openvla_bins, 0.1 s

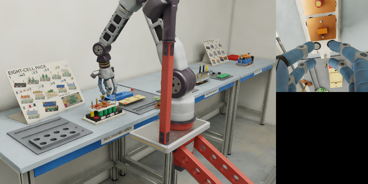R -163 2 1491, 9 91 41, -68 -25 69, 25, tips 18 -20 147, 18 20 146, -18 20 146, -18 -20 146. Base. Camera 1430, 1 -96 -29

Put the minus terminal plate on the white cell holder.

139 125 131 127 152 143 46 128 131 127 128 127 128 128 126 128 128 130 128 128 128 128
